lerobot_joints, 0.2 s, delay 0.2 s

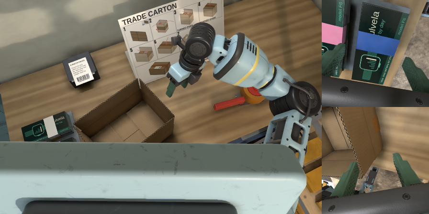R joints 98 52 -64 101 103 -99 32, 468 -245 245, -11 30 -95, 30 -90 -32, 60. L joints 96 59 -88 131 78 -88 -18, 357 239 108, 0 0 -100, -100 0 0, 100. Torso joints 462. Base. Camera 181 -77 967, 32 -12 -94, -38 -93 -1
{"right_j1.pos": 98.0, "right_j2.pos": 52.3, "right_j3.pos": -63.7, "right_j4.pos": 101.0, "right_j5.pos": 102.9, "right_j6.pos": -98.9, "right_j7.pos": 32.1, "right_grip.pos": 54, "left_j1.pos": 96.0, "left_j2.pos": 58.9, "left_j3.pos": -87.9, "left_j4.pos": 131.1, "left_j5.pos": 78.5, "left_j6.pos": -87.6, "left_j7.pos": -17.5, "left_grip.pos": 91, "t1.pos": 462.0, "forward.pos": 0.0, "left.pos": 0.0, "turn_left.pos": 0.0}

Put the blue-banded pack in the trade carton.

{"right_j1.pos": 97.9, "right_j2.pos": 52.3, "right_j3.pos": -63.8, "right_j4.pos": 100.9, "right_j5.pos": 102.8, "right_j6.pos": -98.8, "right_j7.pos": 32.0, "right_grip.pos": 54, "left_j1.pos": 90.7, "left_j2.pos": 57.2, "left_j3.pos": -92.0, "left_j4.pos": 128.4, "left_j5.pos": 70.8, "left_j6.pos": -82.7, "left_j7.pos": -17.0, "left_grip.pos": 60, "t1.pos": 462.7, "forward.pos": 0.0, "left.pos": -0.1, "turn_left.pos": 0.0}
